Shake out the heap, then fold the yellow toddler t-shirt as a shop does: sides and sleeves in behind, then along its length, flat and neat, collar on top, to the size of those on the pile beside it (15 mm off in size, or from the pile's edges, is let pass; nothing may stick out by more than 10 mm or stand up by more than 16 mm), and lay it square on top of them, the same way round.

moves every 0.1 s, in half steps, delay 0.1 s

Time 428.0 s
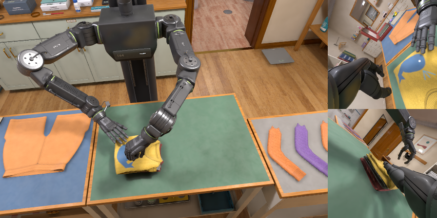C550 R435711389531590471567457439025t547587562i522620581m504629586r485619585l466605570e352630431 L462682348492598479595514528019t513483604i513439605m505463562r492466556l482467550e517642429

R501504503498500499500
R502510501e495520502
R502512501e494530503
R503514499499500497500e497528501
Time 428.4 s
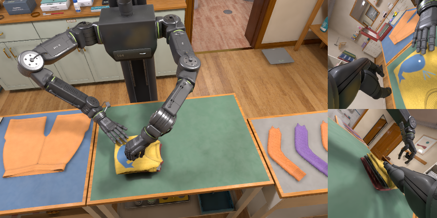C550 R435712389532590471567457439025t547587562i522620581m504629586r485619585l466605570e352631431 L462682348492598479595514528019t513483604i513439605m505463562r492466556l482467550e517642429

R504512500e501520498
R504512500e502518497
R506512501e500518500
R505512503
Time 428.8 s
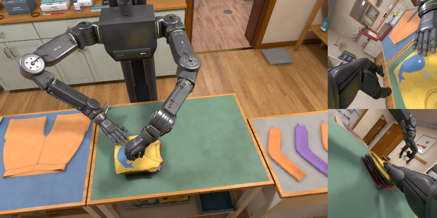C550 R435714389533590470566456439025t547587562i522620581m504629586r485619585l466605570e352635431 L462682348492598479595514528019t513483604i513439605m505463562r492466556l482467550e517642429

R503512502
R504512500
R504512500
R503512502r500499500
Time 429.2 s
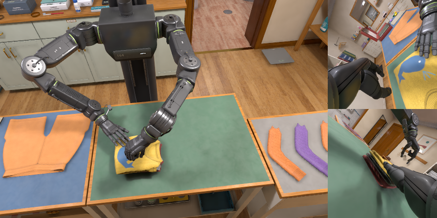C550 R436717388533590470566456439025t547587562i522621581m504629586r485619585l466605570e352638431 L462682348492598479595514528019t513483604i513439605m505463562r492466556l482467550e517642429

R501514503r500503496
R501514503r500500499
R502516501r500503495
R502516501m499499501r500500498
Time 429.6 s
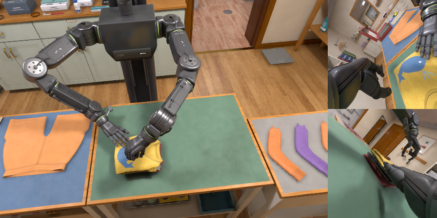C550 R436718388533589469566455440026t547587562i522621580m504630585r485621583l466605570e352640431 L462682348492597479595514528019t513483604i513439605m505463562r492466556l482467550e517642429

R502520501i501499501r500500497
Ri501498502m499497503r500500497
Ri501497504
Rm499495505l500499501
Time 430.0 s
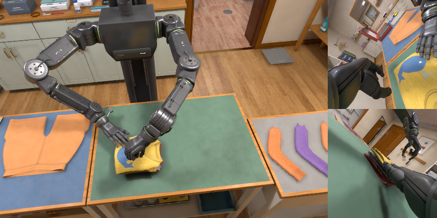C550 R436720388534589469565454440028t547587562i522623578m504632582r485624577l466605569e352642431 L462682348492597479595514528019t513483604i513439605m505463562r492466556l482467550e517642429

Ri500495506m499495506r500498503
R501508503i500494506m499494507r500497504l501498502
R501506503i500494506m499494508r500497505l501497503
R501484503i500494507m499493508l501497503 L505500519
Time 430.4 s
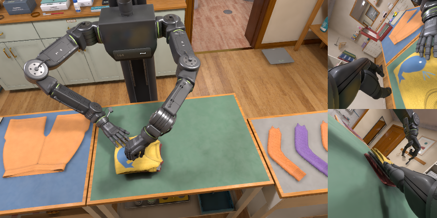C550 R436720388534589468565454440027t547587562i523622579m504631582r485624577l466604570e352642431 L462682348492597479595514528019t513483604i513439605m505463562r492466556l482467550e517642429

R501456503i500494507m499493508r500497505l501497503 L510500540
R496446503504498505500 L516500562500502500500
R493450505504498505500l500500501 L517500576497506501500
R481464505503496504500i500502498m500502498r500501500l500501500 L517504585497510501500
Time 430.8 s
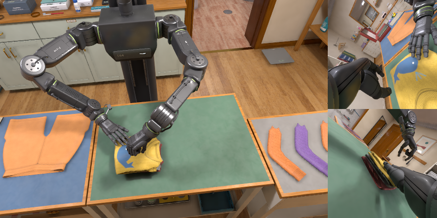C550 R436714388533590470566455440021t547587562i522617585m503625590r485621582l467601573e352637431 L464683354492597479595514527019t513483604i513439605m505463562r492466556l482467550e525643432

R469474506503496504500i500504496m501504496l500501499 L515510588496512500500e575504535
R456480505503494504500m501504496l500501499 L516516591497512501500
R449482506 L516520591497514501500
R441486508503496502500 L516526591497514501500
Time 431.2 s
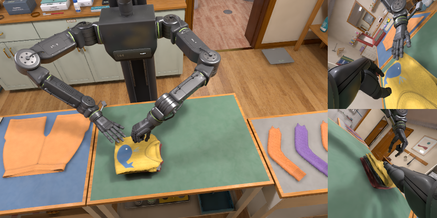C550 R430709389532591472569458441025t547587562i523620582m504629586r485622582l467603572e347632435 L466684369491597476597514521019t513483604i513439605m505463562r492466556l482467550e539643438

R440488510503496502500 L512530589497514501500
R441492511503494502500 L510534581497512501500
R445494513 L507538575498512499500e534512530
R448498515502496501500 L503548564498508499500
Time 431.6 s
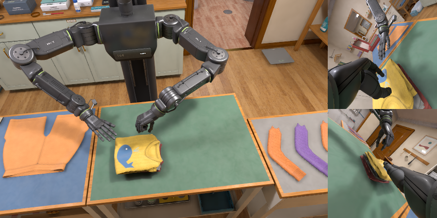C550 R420707391532591475571459443025t547587562i522620582m504629586r485622582l467603572e338632443 L468690384489596474598515513019t513483604i513439605m505463562r492466556l482467550e549646446

R454500518502496501500 L502560554
R465504517 L499572538
R479504513 L500576521
R491502509500498500500 L500558509
